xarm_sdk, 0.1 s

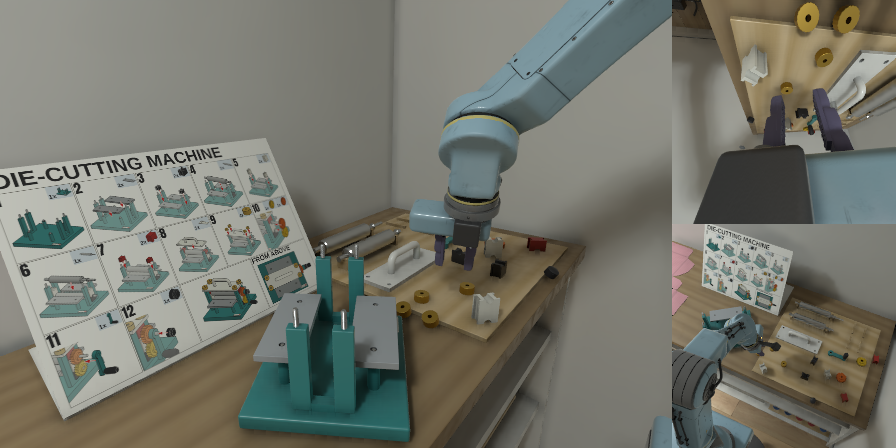R 429 -38 104, 13 -27 -95, 94 33 4, 29. Base. Camera 227 464 336, 64 -70 -32, -75 -66 -3
arm.set_servo_cartesian([429.2, -38.2, 104.3, 177.5, 17.4, 108.3])
arm.set_gripper_position(344)
base.move(0.0, 0.0, 0.0)

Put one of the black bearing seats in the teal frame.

arm.set_servo_cartesian([427.1, -100.0, 102.7, 178.1, 11.3, 102.4])
base.move(0.0, 0.2, 0.0)
